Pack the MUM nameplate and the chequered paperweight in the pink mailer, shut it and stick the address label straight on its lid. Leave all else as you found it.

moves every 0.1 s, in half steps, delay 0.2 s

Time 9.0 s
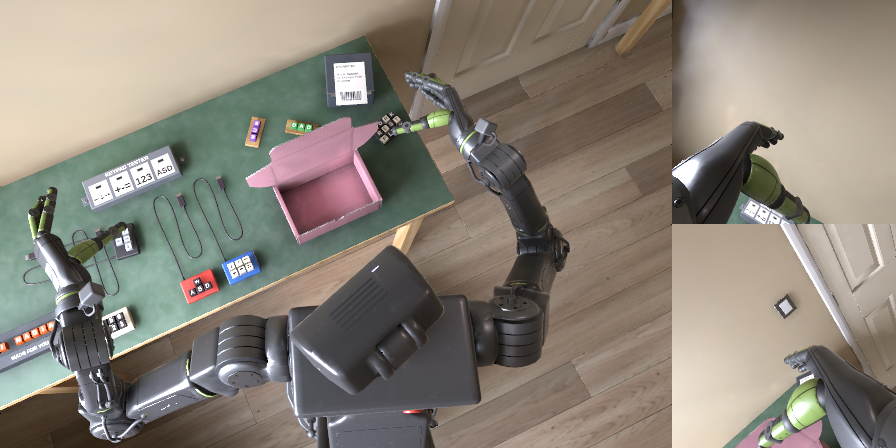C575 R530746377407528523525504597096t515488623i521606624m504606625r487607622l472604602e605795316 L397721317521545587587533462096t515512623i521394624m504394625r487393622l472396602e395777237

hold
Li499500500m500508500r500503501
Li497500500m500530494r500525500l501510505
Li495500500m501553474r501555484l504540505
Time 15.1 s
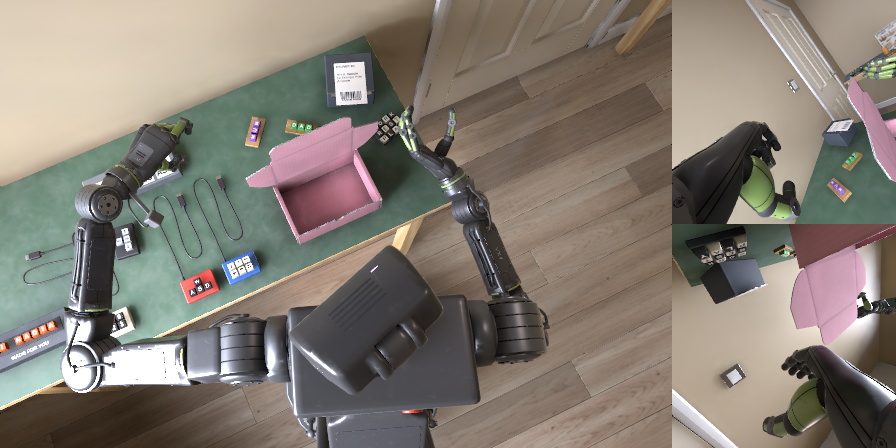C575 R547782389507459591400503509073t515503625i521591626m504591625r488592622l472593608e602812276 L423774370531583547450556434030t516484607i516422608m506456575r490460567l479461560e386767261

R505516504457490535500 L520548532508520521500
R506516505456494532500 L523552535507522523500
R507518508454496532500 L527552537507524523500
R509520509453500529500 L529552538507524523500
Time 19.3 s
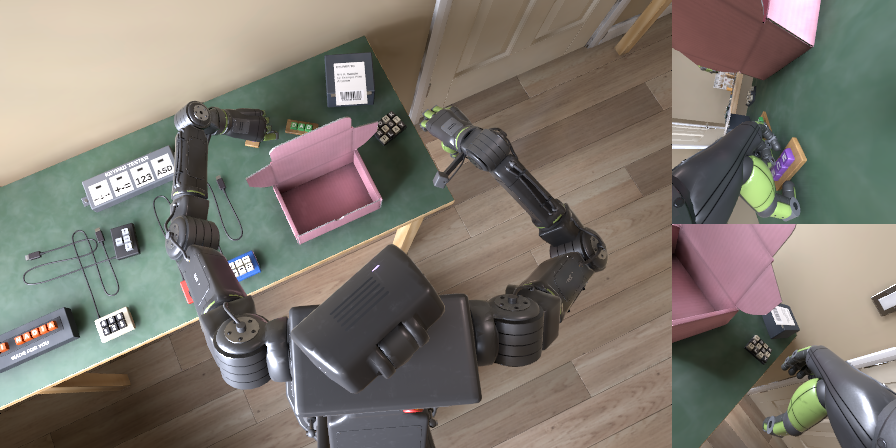C575 R557803382513598516436496577073t515503625i521591626m504591625r488592622l472593608e620785312 L448836406510588546402500522029t515484607i516422607m506456575r490460567l479461560e424781319

Lt501495500
Lt501497500i501505500
hold
Li500504501
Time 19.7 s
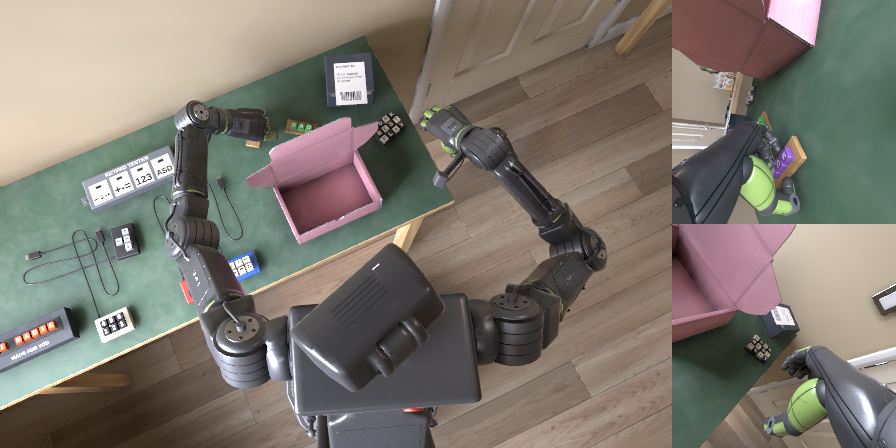C575 R557803382513598516436496577073t515503625i521591626m504591625r488592622l472593608e620785312 L448836406510588546402500522022t516479606i517427607m506456575r490460567l479461560e424781319

Lt500503500i500500501
R501498498 Lt499500499i500502499m500500498r500500498l500500499
Lt500497499i501504498m500500497r500500497l500500497
Lt500495499i501505498m500500497r500500497l501500497
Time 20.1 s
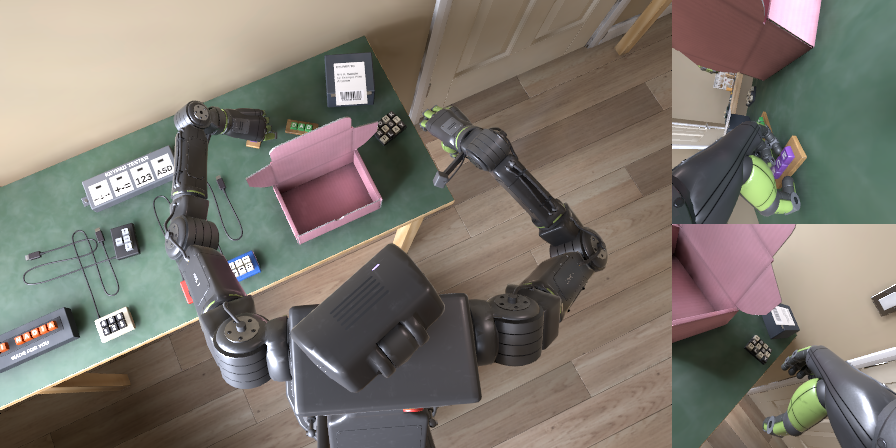C575 R557803382513598516436496577073t515503625i521591626m504591625r488592622l472593608e620785312 L448836406510588546402500522022t517480606i517429607m506456574r490460566l479461560e424781319

L501492498m500500497r500500497
L501468498t500498500i500503500m500500497r500500497l501500498
L501442498t500499500i500502501m500500497r500500497l500500498
L501432498i500502500m500500497r500499498l500500498
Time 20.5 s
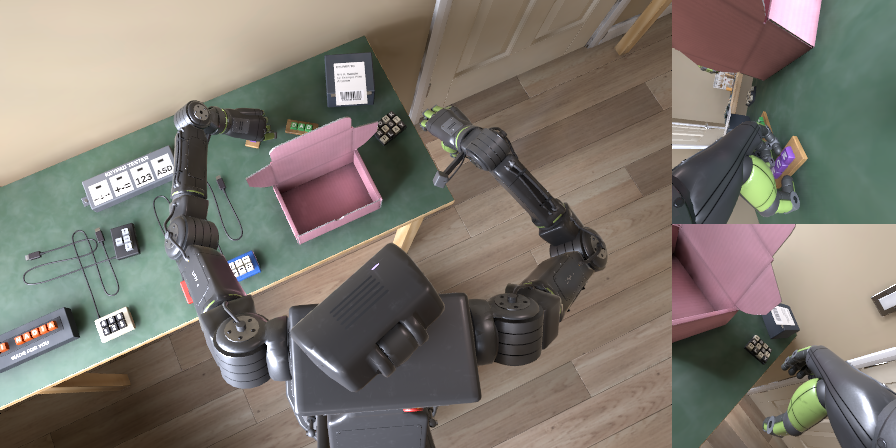C575 R557803382513598516436496577073t515503625i521591626m504591625r488592622l472593608e620785312 L448833406510588546402500522019t517478606i517430607m506456570r490460562l479460556e423780319

L501440498l500499499e481480502
L501464498
L501486498
hold
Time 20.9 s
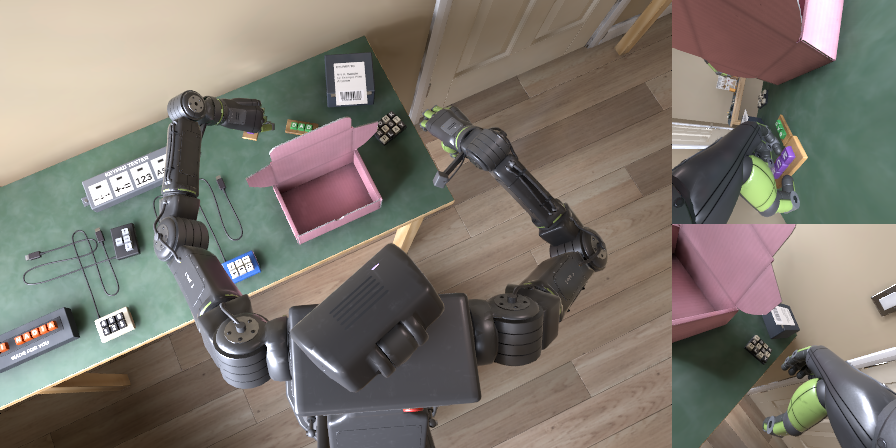C575 R557803382513598516436496577073t515503625i521591626m504591625r488592622l472593608e620785312 L448822406510588546402500522019t517478606i517430608m506456567r490459560l479460555e419777318

hold
L499476479500498500500
L496452461500494500500
L491434445500490500500
L490424436500490500500
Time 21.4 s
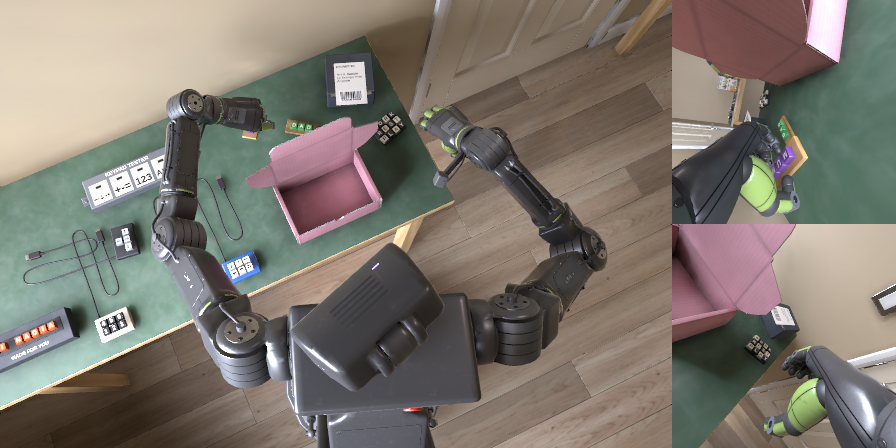C575 R557803382513598516436496577073t515503625i521591626m504591625r488592622l472593608e620785312 L447817402509588546402500520019t517478607i517430608m506456567r490459560l479459555e414778314

L492420432500490500500
L494420433501488498500
L493420435501488498500t500498499i501504499r499499499
L493418435498490499500m500500499l500500499
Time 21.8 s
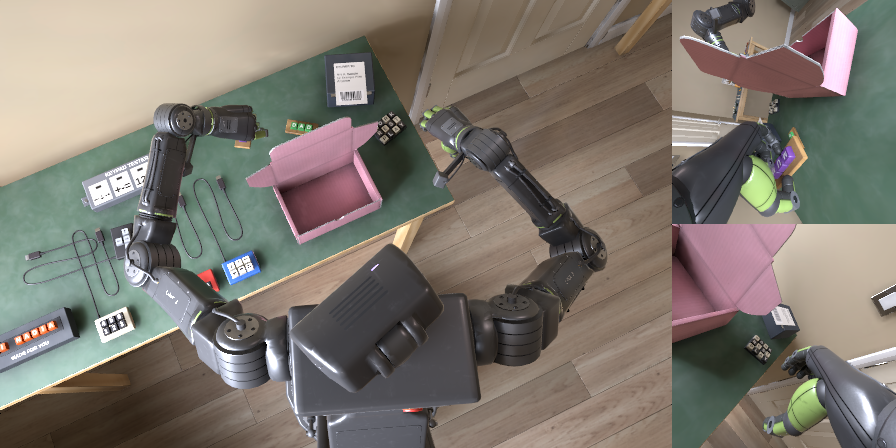C575 R556803382513598516436496577073t515503625i521591626m504591625r488592622l472593608e620785312 L445802389505588547401499513019t517478607i517430608m506456567r490459560l479459555e402776301

L494418433498490499500t500497499m500499498r500499498l500500498
L497422432500488500500i501505498r500499498e460462453
L506430426500486500500m500499498r500499497l500499498e462458449
L520444421501482498500m500500498
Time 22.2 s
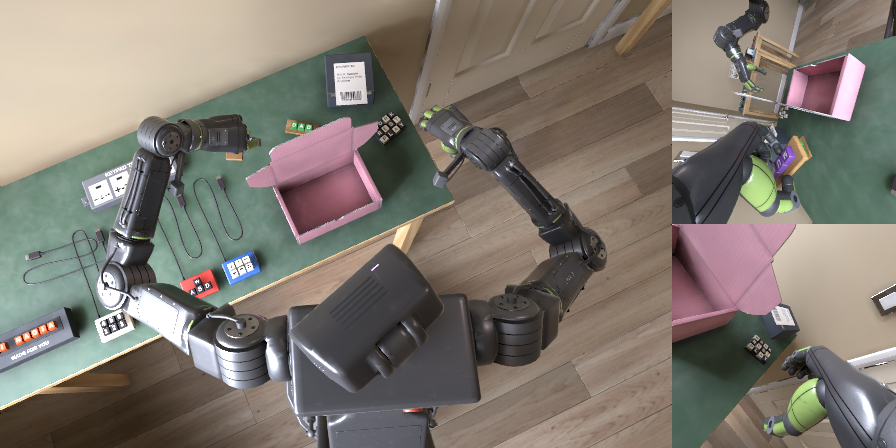C575 R556803382513598516436496577073t515503625i521591626m504591625r488592622l472593608e620785312 L443783373500588547400499502019t517477607i517430608m506455565r490458558l479459553e392769291

L542472420499478497500l500499499
L561500423498474499500
L572528437500474500500
L576548456500476500500
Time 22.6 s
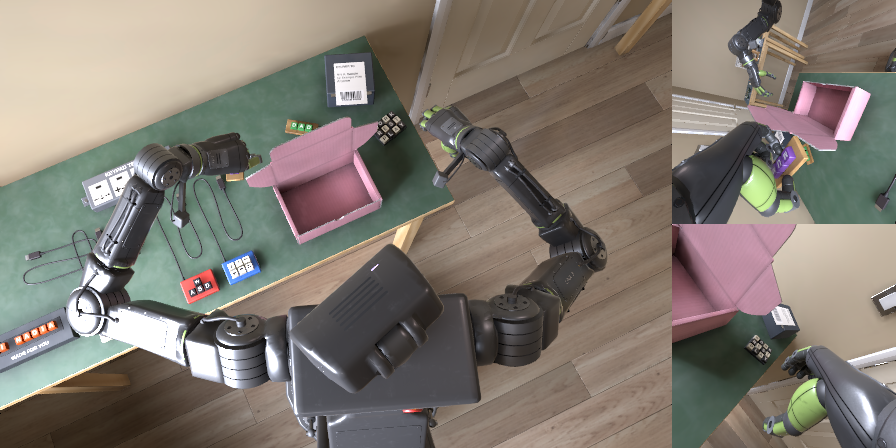C575 R556803382513598516436496577073t515503625i521591626m504591625r488592622l472593608e620785312 L449776357494588547401500488019t517477607i518431607m506455564r490457557l478458552e386762279

L576562480498480499500
L571570500498484499500
L568576510500486500500
L567578514500488500500
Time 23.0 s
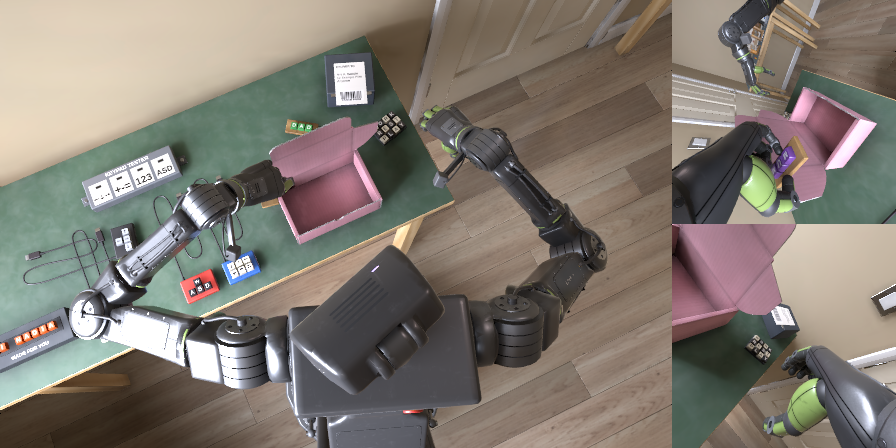C575 R557803382513598516436496577073t515503625i521591626m504591625r488592622l472593608e620785312 L465788350486588545404499471019t517477607i518431607m506456564r490457556l478458551e392772285

L566576515502488501500
L561574516502488501500
L549560512502492501500
L536544508500494500500
